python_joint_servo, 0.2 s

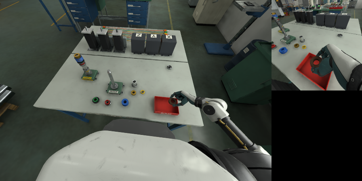R joints -24 56 127 76 -42 20, 334 -218 130, -13 63 -77, 98 21 0, 28, tips 13 18 124, 14 76 125, 6 45 63, -10 43 56, -22 42 51. Torso joints 462. Base. Camera 56 4 698, 50 6 -86, 11 -99 0
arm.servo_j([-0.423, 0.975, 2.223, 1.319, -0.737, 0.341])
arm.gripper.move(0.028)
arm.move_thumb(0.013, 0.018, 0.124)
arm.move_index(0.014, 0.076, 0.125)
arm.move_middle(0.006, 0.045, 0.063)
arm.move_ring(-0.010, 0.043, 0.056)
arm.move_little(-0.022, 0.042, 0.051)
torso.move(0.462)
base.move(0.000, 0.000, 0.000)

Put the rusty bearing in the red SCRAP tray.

arm.servo_j([-0.416, 0.956, 2.219, 1.312, -0.752, 0.336])
arm.gripper.move(0.013)
arm.move_thumb(0.018, 0.060, 0.109)
arm.move_index(0.022, 0.034, 0.109)
arm.move_little(-0.022, 0.042, 0.050)
